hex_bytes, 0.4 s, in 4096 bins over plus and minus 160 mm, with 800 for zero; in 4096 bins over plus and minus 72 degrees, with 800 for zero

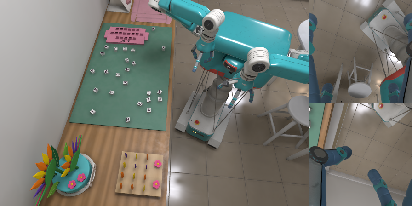R 240 697 666, -1 100 -1, 89 0 -46, 35, tips 0 -24 123, 96 0 109, 0 24 123, -96 0 109. L 373 711 473, 0 100 0, -89 0 46, 126, tips 0 73 123, 73 0 123, 0 -73 123, -73 0 123. Base. Camera 983, 2 86 51, 100 -2 0

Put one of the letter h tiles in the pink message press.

7ED80A804800800800B8A80080080080080080080080080080080080080D7FB803800800800000800800800800800800800800800800800800B527F270A
